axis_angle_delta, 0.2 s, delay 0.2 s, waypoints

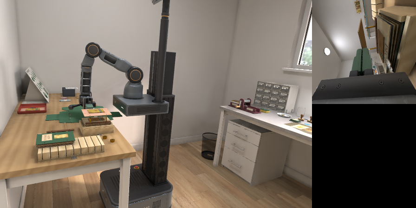R 386 121 116, 0 100 -6, 0 -6 -100, 1. Base. Camera 613 1355 460, -47 -85 -23, -88 47 8

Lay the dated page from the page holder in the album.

position: -0.1 0.1 -0.2; rotation: -0.89 -0.27 0.37 0.3; gripper: 0.0
base: 0.0 0.0 0.0
